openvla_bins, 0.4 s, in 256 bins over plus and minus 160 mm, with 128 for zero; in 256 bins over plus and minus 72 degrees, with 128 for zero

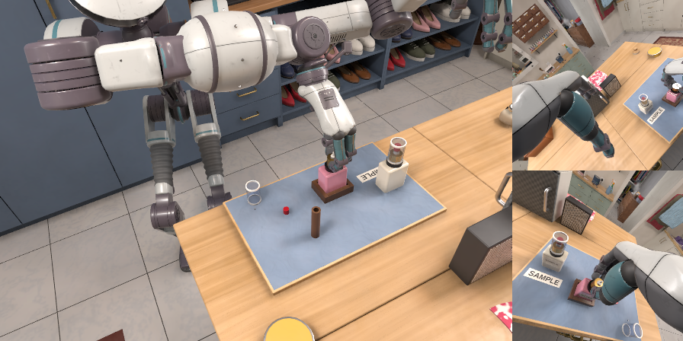R 172 -36 877, 9 70 71, 31 66 -69, 17, tips 22 42 152, 33 77 154, 9 81 154. L 425 -283 767, 9 71 70, -13 -69 71, 119, tips 21 14 152, 30 -130 154, 6 -130 154. Camera 1606, -8 -71 -70

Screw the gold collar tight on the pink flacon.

129 127 128 133 162 162 4 128 128 128 128 128 128 128 128 128 128 128 128 128 128 128 255 128 128 128 128 128 128 128 128 128
